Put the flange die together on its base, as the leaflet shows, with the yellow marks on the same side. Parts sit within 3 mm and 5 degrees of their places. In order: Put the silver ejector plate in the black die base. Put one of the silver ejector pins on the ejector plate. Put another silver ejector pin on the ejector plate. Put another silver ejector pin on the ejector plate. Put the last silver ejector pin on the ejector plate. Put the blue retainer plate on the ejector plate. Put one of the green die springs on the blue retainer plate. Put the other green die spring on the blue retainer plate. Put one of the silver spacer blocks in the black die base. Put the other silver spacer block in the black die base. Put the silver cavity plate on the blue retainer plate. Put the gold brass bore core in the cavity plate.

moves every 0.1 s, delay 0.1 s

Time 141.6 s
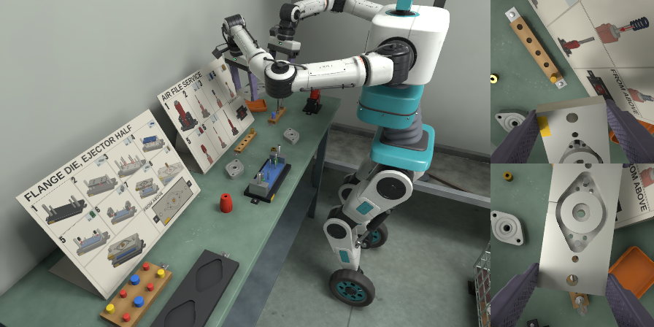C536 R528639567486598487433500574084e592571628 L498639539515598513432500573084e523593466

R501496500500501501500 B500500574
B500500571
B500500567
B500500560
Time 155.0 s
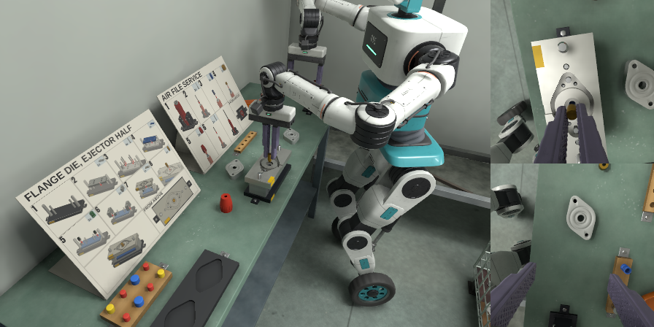C536 R552638547500600500410500544095e562566621 L516656464500600500410500543013e568596410

hold
L500500500
hold
L500501500
L500503500
L500506500
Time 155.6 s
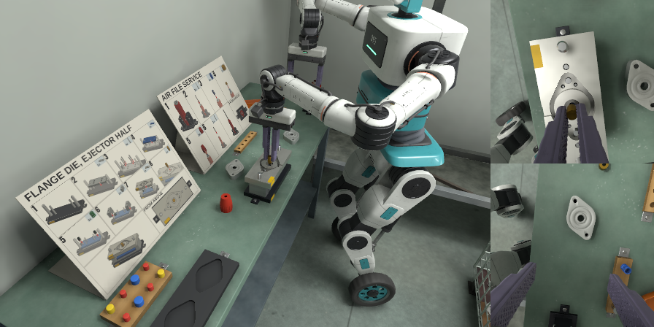C536 R553638547500600500410500544095e562566621 L516657464500600500410500543013e568597410

L499507500
L500506500
L500506500
L500505500
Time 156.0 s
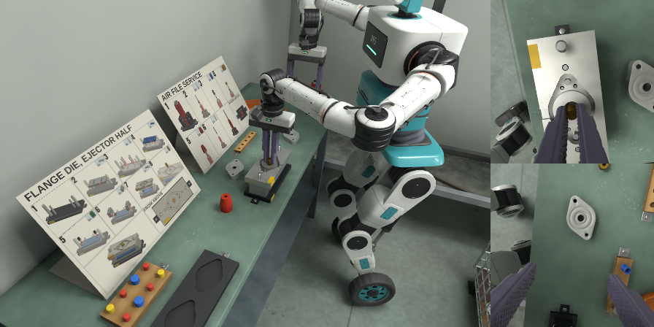C536 R553638547500600500410500544095e562566621 L516660464500600500410500543013e568598410

hold
hold
L500501500500500500514
L500501500500500500512
hold
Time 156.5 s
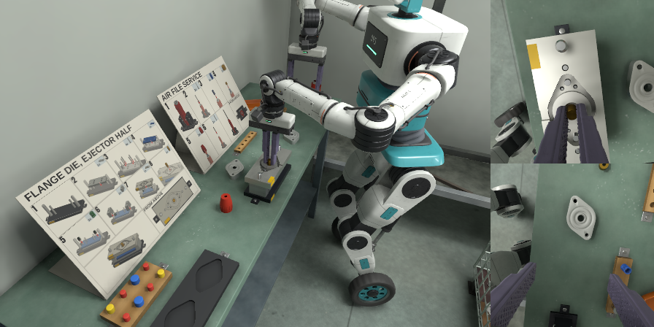C536 R553638547500600500410500544095e562566621 L516660464500600500410500543013e568598410

hold
L500497500
L500492500
L500484500
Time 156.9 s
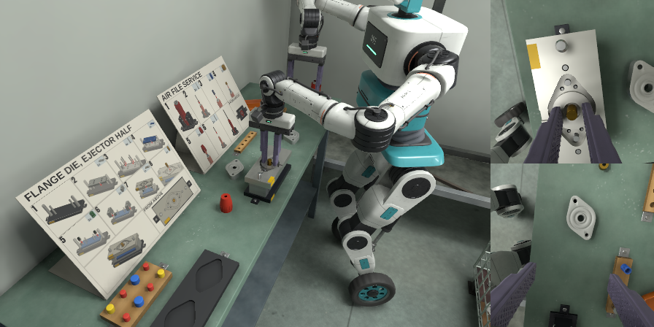C536 R553638547500600500410500544095e562566621 L516660464500600500410500543027e568598410

L500474500
L505466500500500500540
L513462500500500500540
L522464499500500500540e507483490
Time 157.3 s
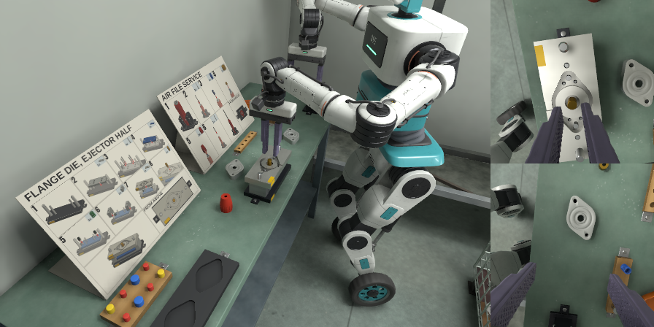C536 R552638547500600500410500544095e562566621 L517650464500600500410500543025e568594409

L531469499500500500540e510482488
L535475499500500499540e513483486
L533481499500500499540e512485488
L526487500500500499540
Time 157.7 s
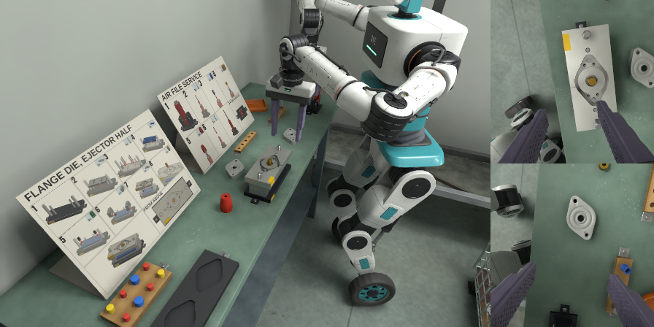C536 R552638547500600500410500544095e562566621 L529635463499600500410499543065e572587404

L517491500500500499540
L509495500500500499527
hold
hold
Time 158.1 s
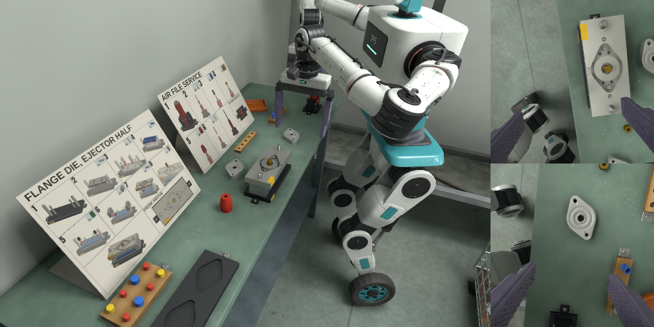C536 R553638547500600500410500544095e562566621 L538631463499600500410499543128e575584401

L500500500
hold
hold
hold
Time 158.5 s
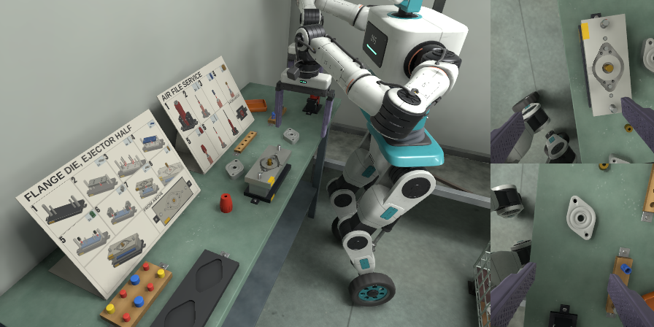C536 R553638547500600500410500544095e562566621 L538631463500600500410500543128e575584402

hold
hold
hold
hold
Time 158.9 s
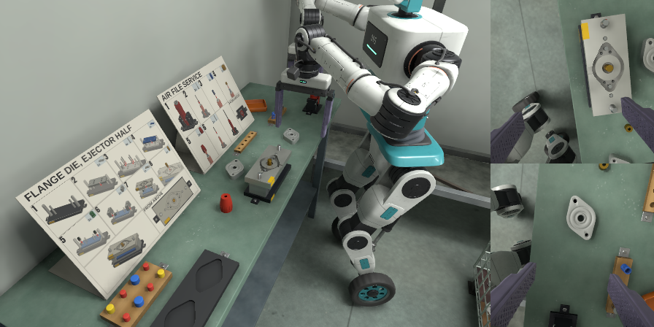C536 R553638547500600500410500544095e562565621 L538631463500600500410500543128e575584402

hold
hold
hold
hold
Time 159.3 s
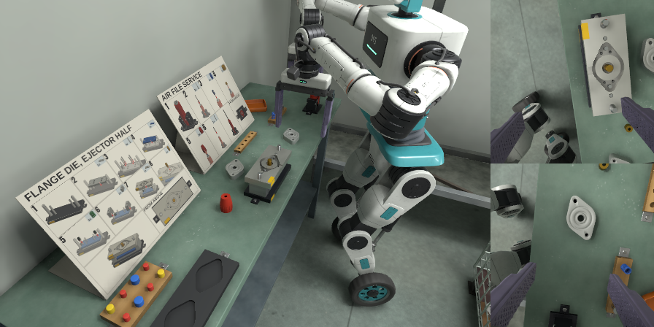C536 R553638547500600500410500544095e562565621 L538631463500600500410500543128e575584402

done
